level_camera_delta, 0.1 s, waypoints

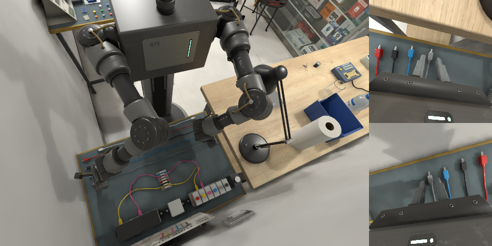R -318 990 89, -38 91 -15, -37 0 93, 26. L 264 990 324, 39 91 15, 37 0 -93, 26. Base. Camera 1020, 10 92 39, 99 -11 0

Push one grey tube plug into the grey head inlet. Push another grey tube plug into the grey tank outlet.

R495509499500500501500 L504508502500500500500 B501500500
